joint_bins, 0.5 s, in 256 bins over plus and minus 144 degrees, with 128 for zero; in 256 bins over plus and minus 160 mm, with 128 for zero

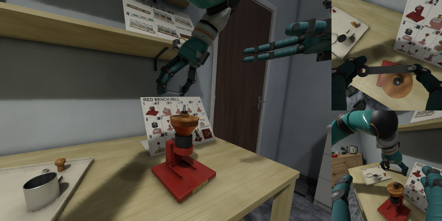R joints 48 45 9 91 121 -83 42, 488 -193 386, 11 99 -7, 99 -10 6, 126, tips 0 -75 146, 12 74 147, -12 74 147. L joints 128 16 -105 56 -77 97 19, 554 19 290, 27 48 -83, 79 -60 -9, 92, tips 0 58 146, 12 -45 147, -12 -59 146. Torso joints 479. Base. Camera 200 8 274, 99 9 -14, 9 -100 0

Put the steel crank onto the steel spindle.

128 128 128 128 128 128 128 255 128 128 128 128 128 128 128 128 128 127 119 130 118 125 124 116 157 128 128 128 128 128 128 128 128 128 128 128 128 128
